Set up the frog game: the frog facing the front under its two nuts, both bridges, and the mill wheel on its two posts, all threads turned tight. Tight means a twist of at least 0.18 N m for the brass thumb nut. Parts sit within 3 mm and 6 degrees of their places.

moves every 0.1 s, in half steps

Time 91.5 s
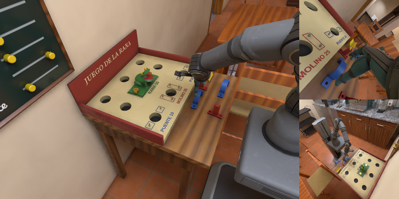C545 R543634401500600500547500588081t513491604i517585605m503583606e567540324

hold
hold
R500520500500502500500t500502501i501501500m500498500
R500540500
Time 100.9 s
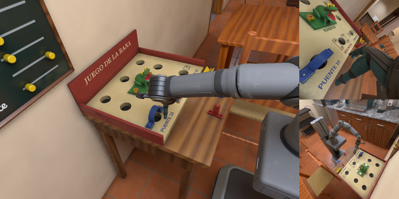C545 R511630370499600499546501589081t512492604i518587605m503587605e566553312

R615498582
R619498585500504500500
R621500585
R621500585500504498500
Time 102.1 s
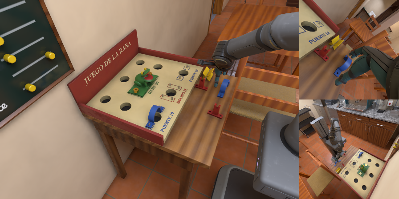C545 R567629409500600500551501586081t512492604i518587605m503587605e581537326

R572522551
R544532531
R519528515
hold
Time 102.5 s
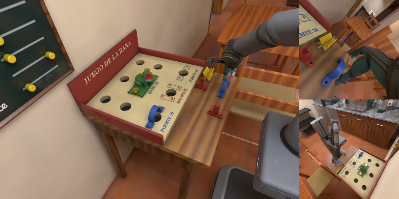C545 R577633416500600500552500585081t512492604i518587605m503587605e579538331

hold
hold
hold
R500520500
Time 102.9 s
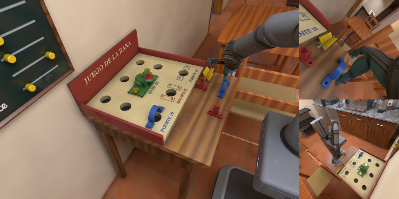C545 R577634416500600500552500585081t512492604i518587605m503587605e579539332

R500540500502502502500
R500552502
R500550502
R500544502500500500500
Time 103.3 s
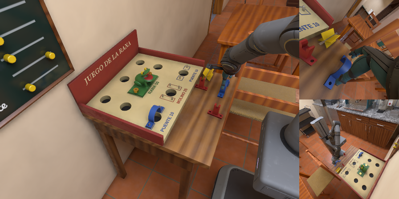C545 R577641416500600501553500585081t512492604i518587605m503587605e574542333

R500538500
R500526500
hold
hold
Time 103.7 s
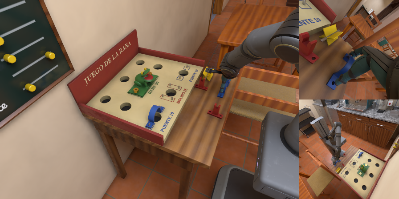C545 R577645416500600501553500585081t512492604i518587605m503587605e571545335

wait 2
Rt500507500i500495500m500494500
hold
Rt500506500i500495500m500494500
Rt500506500i500495500m500494500
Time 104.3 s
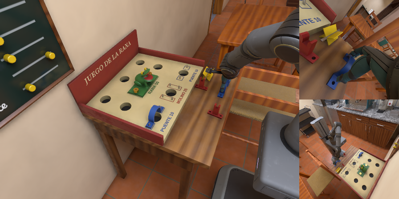C545 R577646416500600501553500585070t513499604i518582605m503582605e571545335

Rt500506500i500494500m500494500
Rt500506500i500495500m500499500
Ri500498500m500499500
Rt501513500i500493501m500496500
Rt501521500i499488501m500493500
Rt501523499i499486501m500492500
R498484502t501523498i500485500m500491500
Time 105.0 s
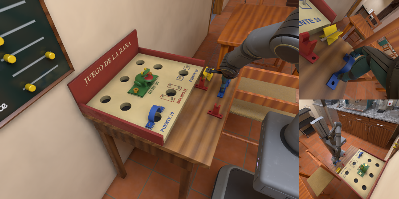C545 R577645416500600501553500585062t513503605i517578605m503579605e571545335

R498458502
R490430507
R481412513
R464410527500498500500
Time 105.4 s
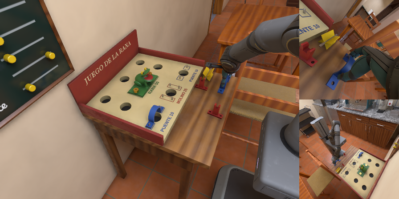C545 R576637417500600501553500585062t513503604i518577605m503578605e575541333

R445420538
R426440552500496500500
R407462563500496500500
R391480572500494500500
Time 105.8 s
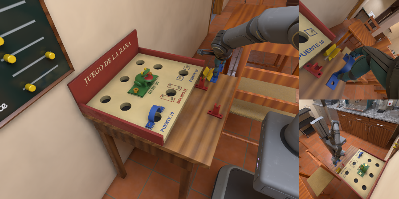C545 R566626424500600501552500586062t513503604i518577605m503578605e576541335

R382492577500494500500
R378500579500494500500
R376502582500494502500
R383512577500494502500
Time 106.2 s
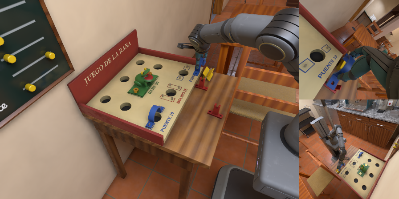C545 R547626436500600500549500587062t513503604i518577605m503578605e567551345

R399522568
R424536550500496502500
R452546530
R477542516
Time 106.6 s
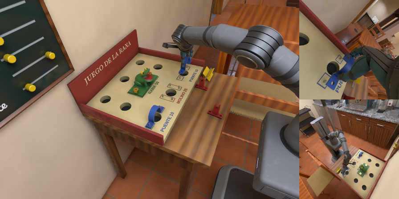C545 R533630445500600500547500588062t513503604i518577605m503578605e562563356

hold
hold
hold
R500500500
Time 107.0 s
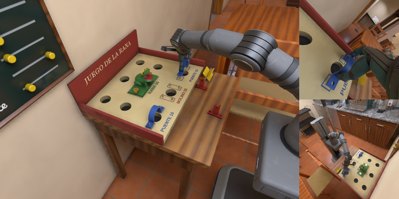C545 R532634446499600500547500588062t513503604i518577605m503578605e562566357

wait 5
R502498498
hold
hold
hold
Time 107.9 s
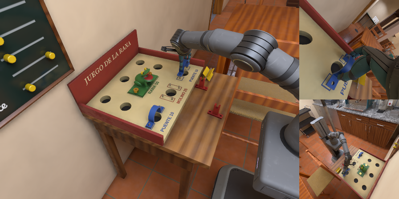C545 R532634446499600500547500588062t513503604i518577605m503578605e562565356

hold
R500498502
R502502502498500500500
R502506502
R502508502
R500510502
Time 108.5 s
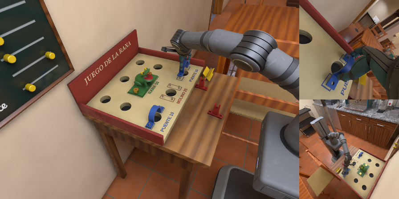C545 R533635446499600500547501588062t513503604i518577605m503578605e562566357

R500510500
R500512500
R500512500
R500512500
